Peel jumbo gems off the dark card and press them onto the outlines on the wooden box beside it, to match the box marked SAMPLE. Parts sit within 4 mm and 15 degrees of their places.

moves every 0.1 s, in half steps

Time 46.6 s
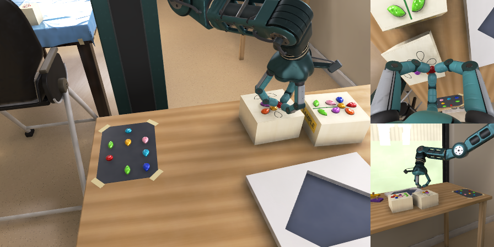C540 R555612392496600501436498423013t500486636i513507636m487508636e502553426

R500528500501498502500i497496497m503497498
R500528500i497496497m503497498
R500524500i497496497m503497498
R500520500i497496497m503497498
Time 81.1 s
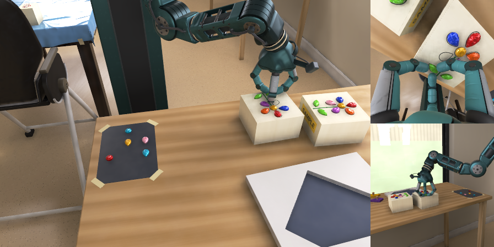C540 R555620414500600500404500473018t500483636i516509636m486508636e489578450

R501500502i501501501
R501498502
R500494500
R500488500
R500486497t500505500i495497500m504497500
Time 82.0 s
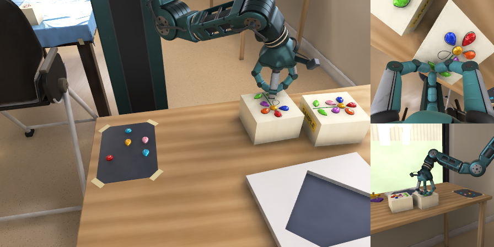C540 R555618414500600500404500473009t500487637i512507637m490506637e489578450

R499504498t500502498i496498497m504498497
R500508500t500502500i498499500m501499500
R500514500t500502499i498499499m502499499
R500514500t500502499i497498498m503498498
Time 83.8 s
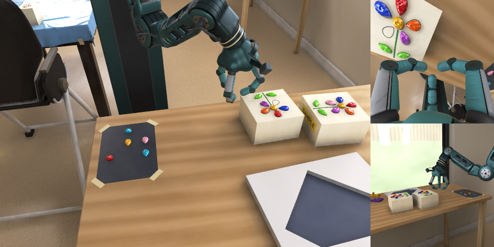C540 R526614407501600500400501495024t500480637i518510637m482510637e472585454

R375504468500528503500
R375506468500526503500
R378510469501526502500
R378514469500528500500
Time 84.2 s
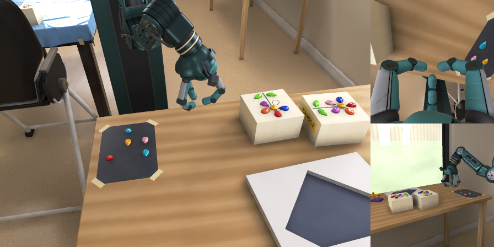C540 R501615400501600500401501514025t500479637i518510637m482510637e462588458

R378520469498528501500
R378528469500526503500
R391538471500524503500
R408550477500520503500
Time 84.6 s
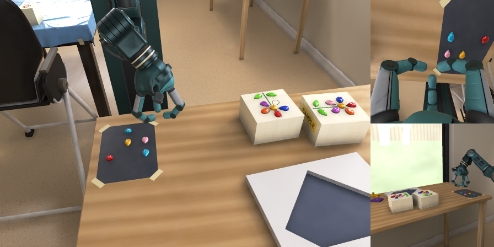C540 R476621394501600500405501532025t500479637i518510637m482510637e455589461

R438552484500514503500
R467546491498508501500
R487532497
hold
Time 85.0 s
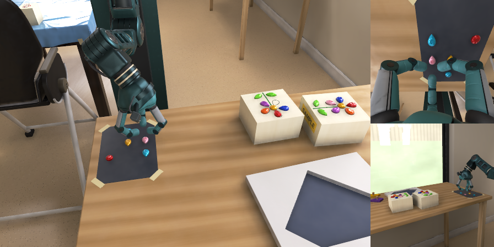C540 R467630392500600500408501539025t500479637i518510637m482510637e453590463

hold
hold
hold
R502510499501498502500
R502522499
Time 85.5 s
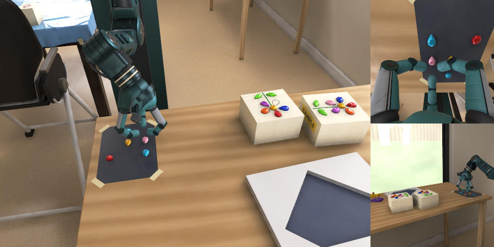C540 R467631392500600500408500538025t500479637i518510637m482510637e453590463

R500528500502498499500
R501530502502498499500
R500526500
R500520500t500503500i497499500m503498500
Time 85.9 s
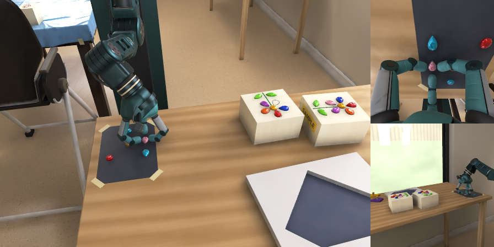C540 R468637392500600501407500537025t500479637i518510637m482510637e453590463

R500512500t500506500i496497500m505497500
R500508500
Rt500504500i496497500m505497500
Rt500504500i496498500m504497500
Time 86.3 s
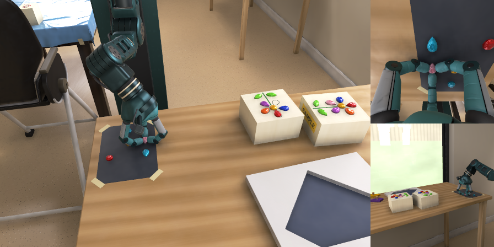C540 R468638392500600501407500537014t500485636i514508636m486508637e453590464

Rt500499500i496498500m500500499
Rt500500499i498499498m502499498
Rt500502497i496498496m505497496
Rt500503498i497498497m505497497
hold
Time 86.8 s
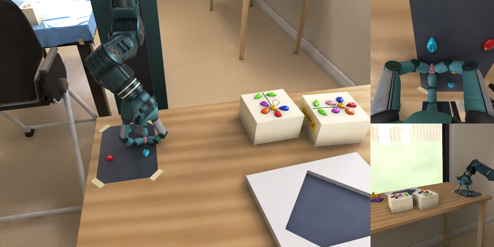C540 R467639392500600501407500537013t500485636i513507636m487508636e453590464

R500500500
R500498500
R500494500
R502488499
R502468496497500500500t500504498i495497497m505497497
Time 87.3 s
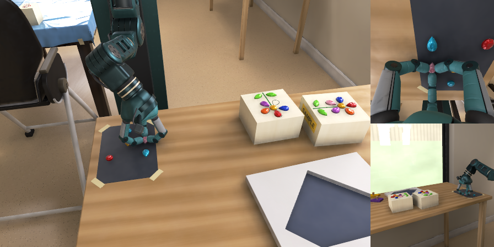C540 R468637392500600501407500537013t500485636i513507636m487507636e453590464

R505446493496498498500
R515420487493486498500
R527402480489472496500
R550400469485452494500
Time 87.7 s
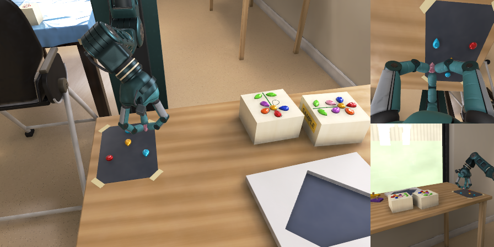C540 R471622390502600495404503528013t500485636i513507636m487507636e453589459

R567410462480440491500
R585424458475434489500
R595434461474434488500
R603444464473434489500
